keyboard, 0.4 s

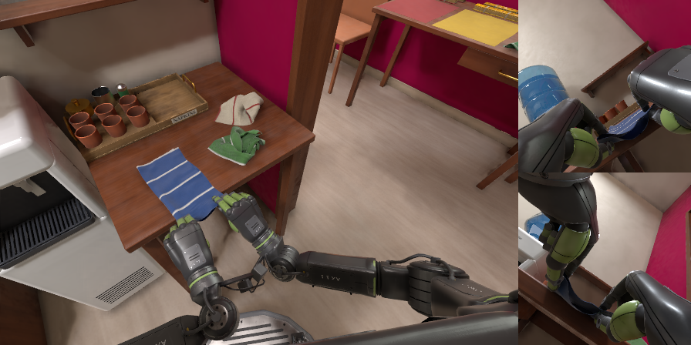R -105 527 320, -69 22 69, -19 -97 12, 0, tips 16 40 124, 17 54 125, 7 45 63, -11 43 56, -22 42 51. L -168 526 259, -42 56 71, 28 83 -48, 0, tips 15 -41 124, 17 -55 125, 6 -45 63, -10 -43 56, -22 -42 51. Base. Head -8 52. Camera 536, 0 79 62, 100 0 0

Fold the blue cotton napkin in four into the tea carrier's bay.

R> a6 r38 w8 k3 l3 L> a7 r37 w10 k4 l3
